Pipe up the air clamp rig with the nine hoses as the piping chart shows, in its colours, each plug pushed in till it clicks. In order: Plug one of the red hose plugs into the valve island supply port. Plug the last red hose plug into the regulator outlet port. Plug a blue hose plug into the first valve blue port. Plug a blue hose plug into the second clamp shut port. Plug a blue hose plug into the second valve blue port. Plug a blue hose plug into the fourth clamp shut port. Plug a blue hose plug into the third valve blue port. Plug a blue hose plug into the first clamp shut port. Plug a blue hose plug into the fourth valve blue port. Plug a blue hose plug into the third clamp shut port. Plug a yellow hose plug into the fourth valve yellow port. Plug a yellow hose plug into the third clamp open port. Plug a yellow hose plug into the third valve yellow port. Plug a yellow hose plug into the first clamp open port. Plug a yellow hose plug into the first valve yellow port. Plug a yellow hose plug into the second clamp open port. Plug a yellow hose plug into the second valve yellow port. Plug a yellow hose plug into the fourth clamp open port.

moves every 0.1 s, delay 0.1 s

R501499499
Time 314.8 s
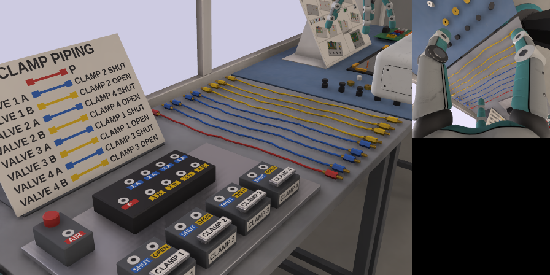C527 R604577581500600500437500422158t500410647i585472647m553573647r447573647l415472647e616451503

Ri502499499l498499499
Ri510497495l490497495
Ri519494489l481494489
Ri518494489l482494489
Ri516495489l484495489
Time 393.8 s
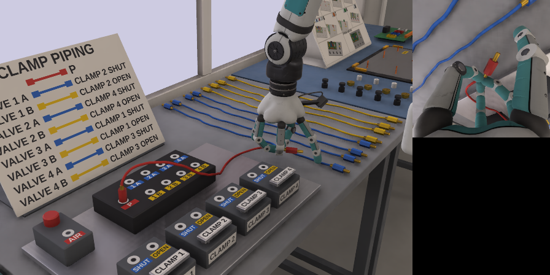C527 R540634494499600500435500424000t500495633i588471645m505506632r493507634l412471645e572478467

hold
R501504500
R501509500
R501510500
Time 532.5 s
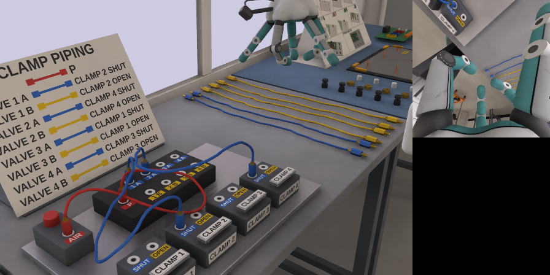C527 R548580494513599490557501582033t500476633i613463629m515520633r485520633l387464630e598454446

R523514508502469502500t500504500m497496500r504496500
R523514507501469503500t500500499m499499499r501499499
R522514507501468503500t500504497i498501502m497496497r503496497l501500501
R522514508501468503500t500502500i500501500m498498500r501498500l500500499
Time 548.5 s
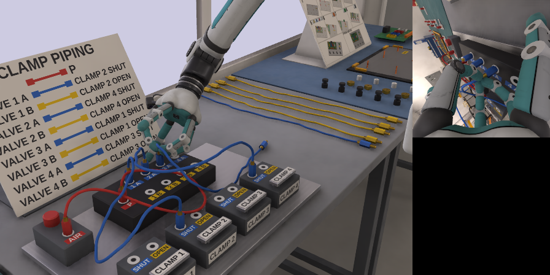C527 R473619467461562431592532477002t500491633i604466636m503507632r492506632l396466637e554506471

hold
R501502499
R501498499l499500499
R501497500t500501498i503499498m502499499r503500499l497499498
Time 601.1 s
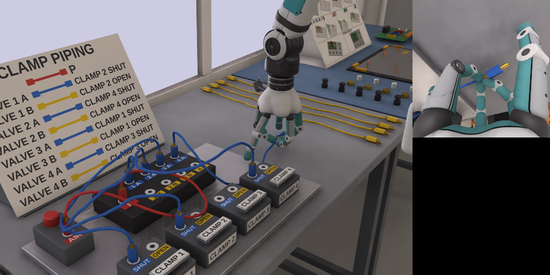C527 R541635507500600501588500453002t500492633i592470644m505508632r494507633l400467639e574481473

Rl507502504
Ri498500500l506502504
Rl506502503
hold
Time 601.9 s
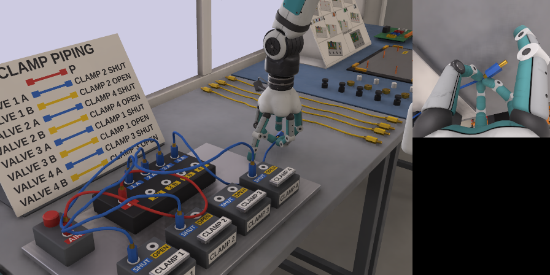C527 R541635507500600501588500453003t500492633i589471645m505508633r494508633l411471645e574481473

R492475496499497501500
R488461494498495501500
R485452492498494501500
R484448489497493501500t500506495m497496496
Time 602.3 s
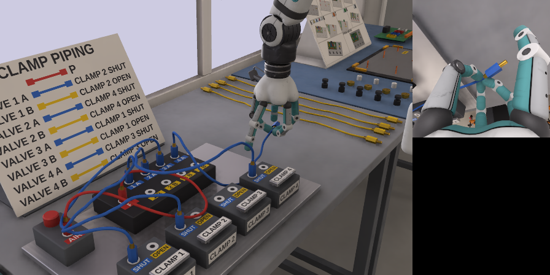C527 R536621505499600498591500459003t500492633i589471645m505508633r494508633l411472645e578472465

R486449486495493501500t500507495m497495496r505494495
R490450480493493502500t500508494m496494495r505494494
R495453473492493503500t500509493m495493494r506493493
R501457467489493504500t500510491m495492493r507492492
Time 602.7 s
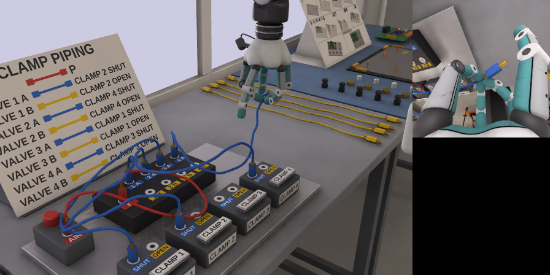C527 R530599497497600491595500469002t500492633i589471645m505508632r494508633l411472645e586461455

R505461462487493504500t500511491m494492493r507491492
R507463460486493503500
R507464459486493503500
R507465458486493503500
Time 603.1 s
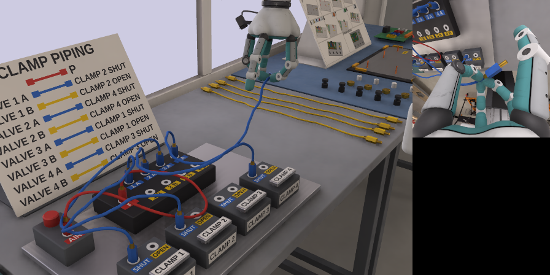C527 R532582479494596473598500479002t500492633i589471645m505508632r494507633l411472645e596454445

R506468456485493502500
R502475453484493502500
R497485450483493502500
R492499450484493502500
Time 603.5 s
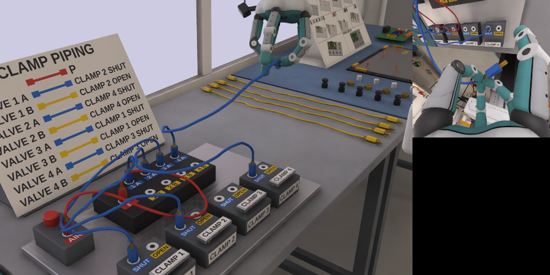C527 R533569458495588452599501490002t500492633i589471645m505508632r494507633l411472645e600452439

R488510453485496505500
R490512464489505513500
R493512474492513521500
R493514471491515522500
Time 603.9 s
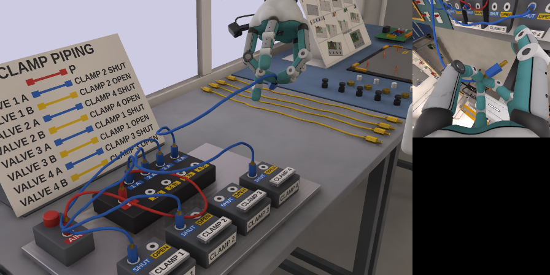C527 R528572440483576437599513489001t500492633i589471645m505508632r494507633l411472645e599452439

R489518465489513518500
R486525461488507512500
R487532462489502506500
R491540470491500502500
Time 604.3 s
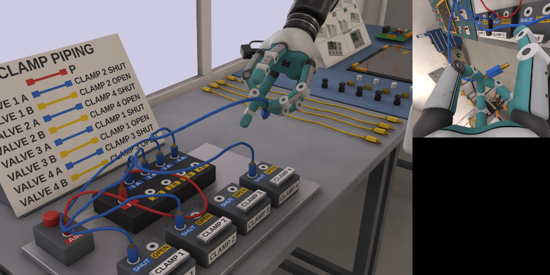C527 R522581423458558430591531472001t500492633i589471645m505508632r494507633l411472645e588457443

R495546479494499501500
R499549490
R500546499
R491532510
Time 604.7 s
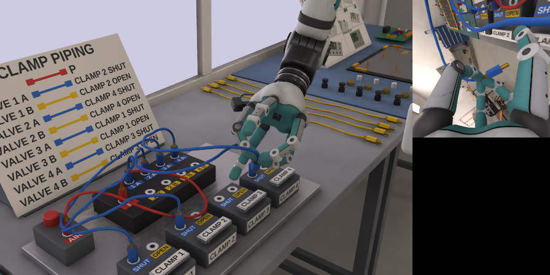C527 R519601415459552425591530471001t500492633i589471645m505508632r494507633l411472645e568472451

R481517518
R476507521
R477504520500500500500t500507494i500501501m496494495r505494494
R484508515t500505496i499501501m498496497r504496496
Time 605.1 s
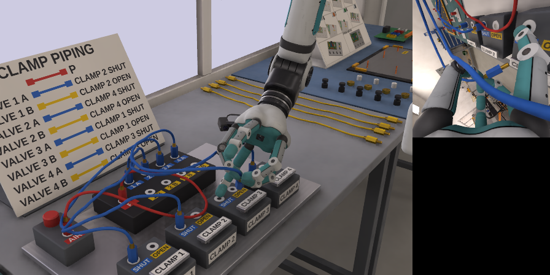C527 R510608423459552425591530470001t500492633i589471645m505508632r494507633l411472645e563479456

R491512509i499501501
R496511505
R499507502
hold
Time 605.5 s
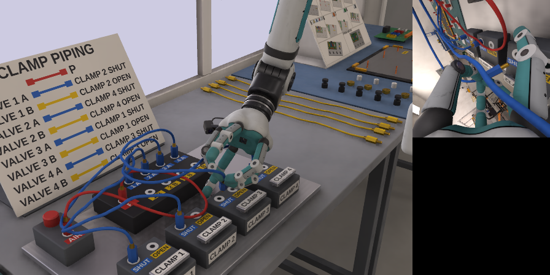C527 R506613426459552425591530471002t500492633i588471646m505508632r494507633l411472645e560484458

R502500500i501500500
hold
hold
hold
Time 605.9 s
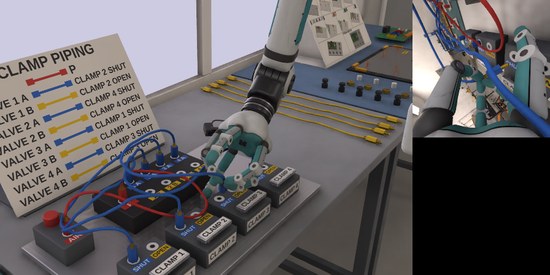C527 R506613426459552425591530471002t500492633i589471645m505508632r494507633l411472645e560484458

hold
hold
hold
hold
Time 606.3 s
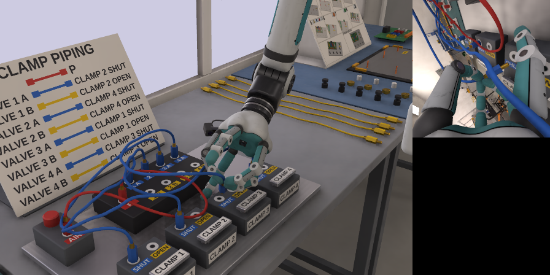C527 R506613426459552426591530470002t500492633i589471645m505508632r494507633l411472645e560484458

hold
hold
hold
hold
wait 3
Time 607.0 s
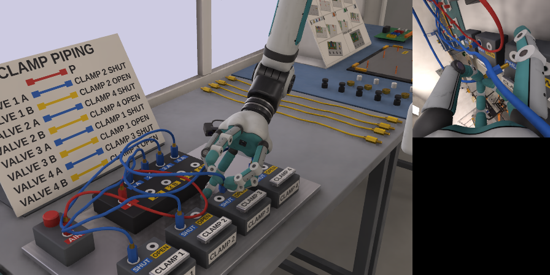C527 R506613426459552426591530470002t500492633i589471645m505508632r494507633l411472645e560484458

hold
hold
hold
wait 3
R498503505
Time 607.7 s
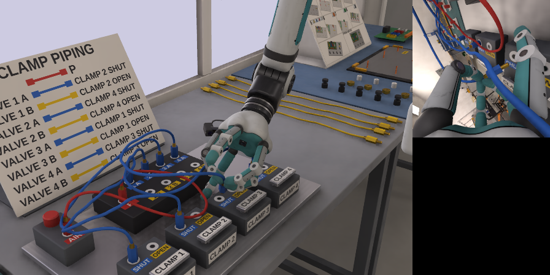C527 R506613426459552426591530470002t500492633i589471645m505508632r494507633l411472645e560484458

R495507508
R497507504
R501505498500501500500
R503504494
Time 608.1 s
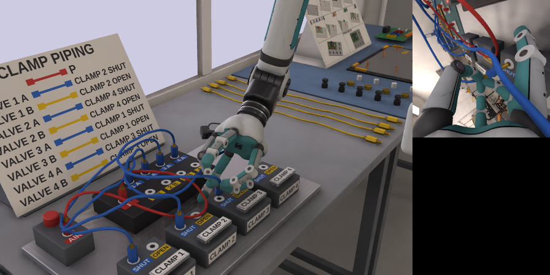C527 R504617428458552426591530470002t500492633i589471645m505508632r494507633l411472645e558487459

R503503495
R502502498
R501501501
R501502503
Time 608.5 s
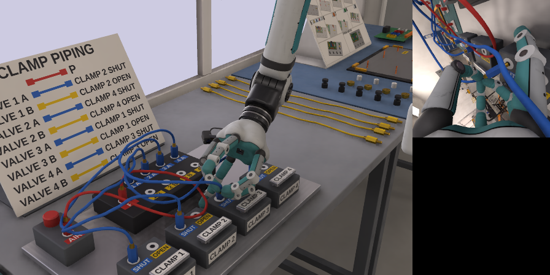C527 R505618427458553426591529470002t500492633i589471646m505508632r494507633l411472645e557488459

R501503504
R501501505
R501498507t500507495m497495496r505495495
R501498508t500508494m496494495r505494494
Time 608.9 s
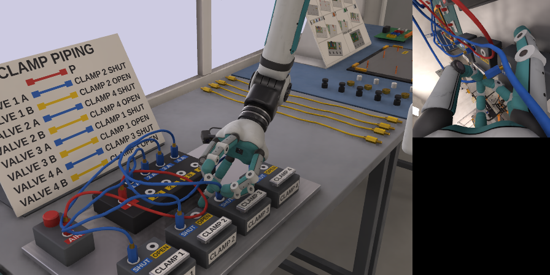C527 R504618428458552426591530470002t500492633i589471646m505508632r494507633l411472645e558488460

R501498508t500509493m496493494r506493494
R501499508501500500500t500510492m495492493r507492493
R501499509503500500500t500511491r507492492
R500499508504499500500m495491493r507492492
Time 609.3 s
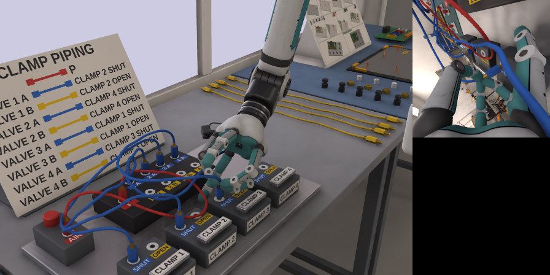C527 R504617431458554427591530471001t500492633i589471646m505508632r494507633l411472645e559487461

R500500508506499500500
R501500508507498499500
R501500507506497498500
R501500504504498499500
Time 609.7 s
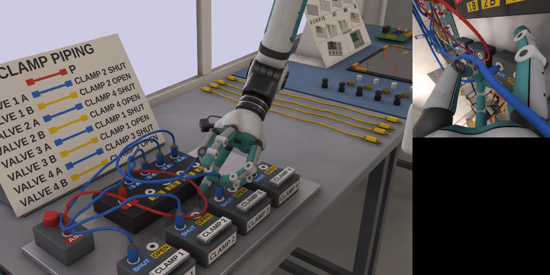C527 R504617434461560430592531476001t500493632i589471646m505508633r494507633l411472645e560484459

R501501502t500508494i501499499m496493494r506494494l498499499
R501501501t500505496i504498498m498495496r504496496l496498498
Rt500503498i508497496m499497498r503498498l492497496
Ri510497494l490497495
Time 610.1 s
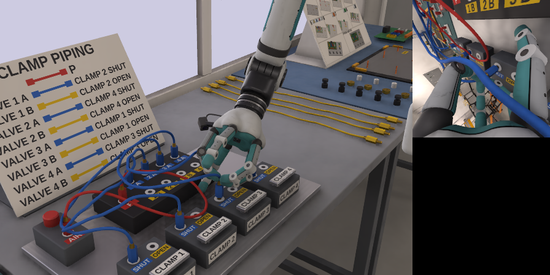C527 R504617434461561431592531477002t500492633i593470644m505509632r494506633l408470643e560484459

Ri509497494l490497495
Ri507498495l493498495
Rl496498497
Ri503499498l497499498
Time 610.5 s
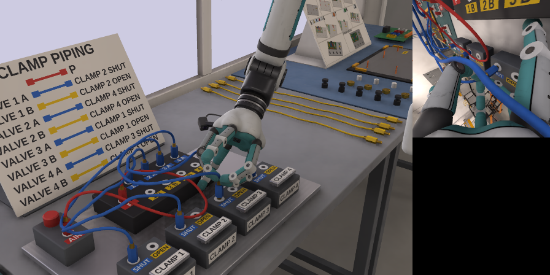C527 R504617435461562431592531477002t500492633i601467638m505509632r493507633l398467638e560484459

Ri503499498
R501500500l499500499
R501501499l499500499
R501503499
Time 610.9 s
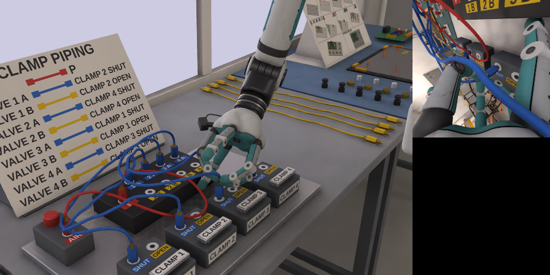C527 R504617434461562431592531477002t500492633i603467637m505509632r493507633l396466637e560484459

R501505500l499500499
R501507500
R501508500
R501509500
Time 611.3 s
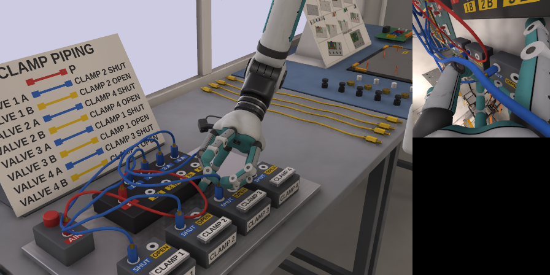C527 R504619434462562431592531477002t500492633i603467637m504508632r493506633l395466636e559485459

R501508500
R501508500
hold
hold
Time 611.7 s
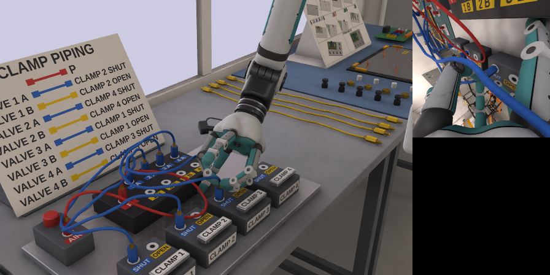C527 R504620434462562432592532477002t500491632i603467637m504508631r493506632l395466636e559485459

R501502500
R501498500
R501498500t500502498i503498497m501499499r502501499l498499499
Rt500496499i504498497m503503500r499505500l495498496
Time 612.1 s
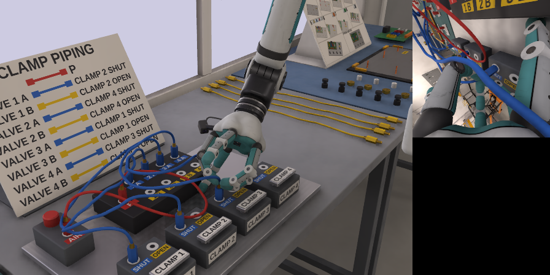C527 R504619434462562432592531477003t500491633i604467637m505508632r493506633l394466635e560485459

Rt500492500i507497494m505505500r497507500l493497494
R502499501t500492500i505498496r498507500
Rt500493501i508496493m503504501
Ri507496494
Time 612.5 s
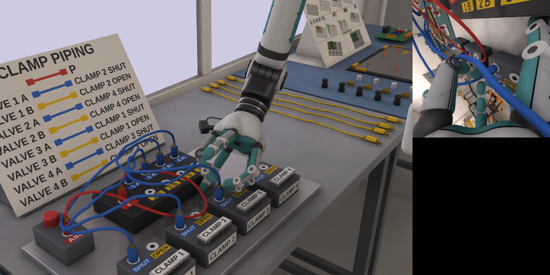C527 R505619434462562431592531477017t500483632i606467635m509513632r491513632l388463630e560485459

Rt500499500i507496493l499500499
Rt500501500i511495489
Ri511494488
Ri511494488
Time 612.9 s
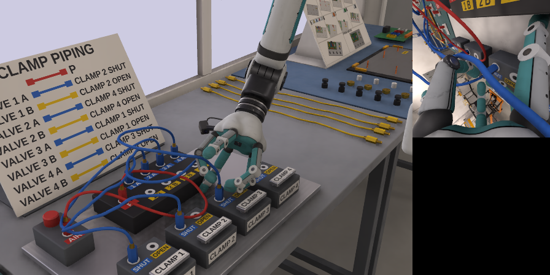C527 R505619434462562431592531477019t500482632i607467635m510514633r490514632l387463629e560485459

Ri512493487
Ri512493487
Ri512493486
Ri512492486
